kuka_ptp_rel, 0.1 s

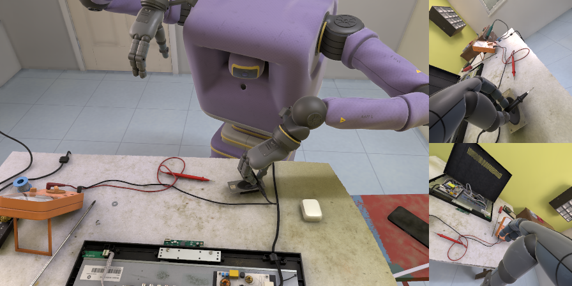R joints 125 32 -74 114 -102 102 -102, 526 -107 271, 0 0 -100, 100 0 0, 83, tips 17 -11 104, 26 92 107, 7 92 107. L joints 94 56 -80 116 73 -57 19, 555 187 54, 0 0 -100, -72 69 0, 5, tips 17 -30 106, 26 -50 107, 7 -50 107. Torso joints 160. Camera 1064 341 610, -67 -35 -65, -47 88 0

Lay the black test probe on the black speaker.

L: PTP_REL {A1 -0.05, A2 0.02, A3 -0.01, A4 0.12, A5 -0.11, A6 0.01, A7 0.12}
L: GRIP(0.0)
